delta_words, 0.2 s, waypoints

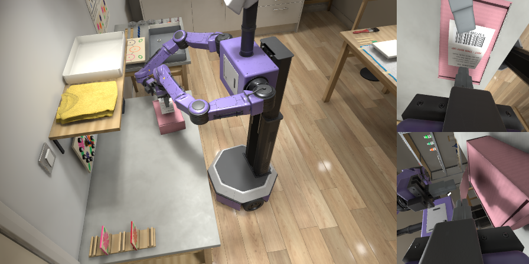R -275 1014 1206, 65 18 -74, -9 98 16, 0. L -236 1001 1121, -2 100 -1, 96 3 28, 0. Base. Camera 1150, -4 74 67, 100 6 0

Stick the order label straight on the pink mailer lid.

R down 21 close 1 L right 1 down 20 B500500500
